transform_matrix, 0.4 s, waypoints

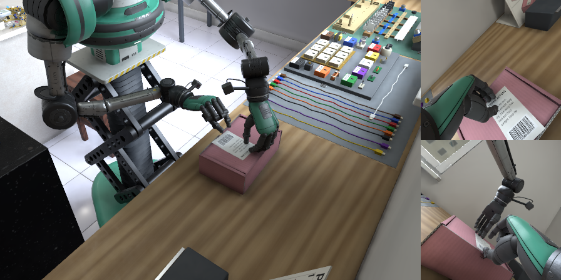R 409 5 864, 79 -10 -61, 61 4 79, 12, tips 15 28 124, 15 66 126, 6 44 74, -10 40 66, -21 39 60. L 510 -9 855, -26 -5 -96, -93 29 24, 14, tips 15 -32 124, 21 -61 126, 4 -61 125, -12 -61 122, -28 -63 109. Base. Camera 846 -684 1535, -43 61 -67, 81 59 2
right matrix: 0.055 0.612 0.789 0.409 0.994 0.038 -0.099 0.005 -0.090 0.790 -0.607 0.864; gripper: 0.012; thumb: 0.015 0.028 0.124; index: 0.015 0.066 0.126; middle: 0.006 0.044 0.074; ring: -0.010 0.040 0.066; little: -0.021 0.039 0.060
left matrix: -0.263 -0.928 -0.263 0.510 -0.957 0.285 -0.051 -0.009 0.122 0.238 -0.963 0.855; gripper: 0.014; thumb: 0.015 -0.032 0.124; index: 0.021 -0.061 0.126; middle: 0.004 -0.061 0.125; ring: -0.012 -0.061 0.122; little: -0.028 -0.063 0.109
base: 0.000 0.000 0.000

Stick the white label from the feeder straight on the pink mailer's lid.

right matrix: 0.055 0.600 0.798 0.412 0.994 0.039 -0.098 0.006 -0.089 0.799 -0.595 0.860; index: 0.015 0.065 0.125; ring: -0.010 0.040 0.065; little: -0.021 0.039 0.058
left matrix: -0.259 -0.925 -0.277 0.508 -0.958 0.283 -0.050 -0.007 0.125 0.252 -0.960 0.848; gripper: 0.018; thumb: 0.016 -0.033 0.124; index: 0.021 -0.062 0.126; middle: 0.004 -0.069 0.129; ring: -0.012 -0.062 0.122; little: -0.028 -0.064 0.109
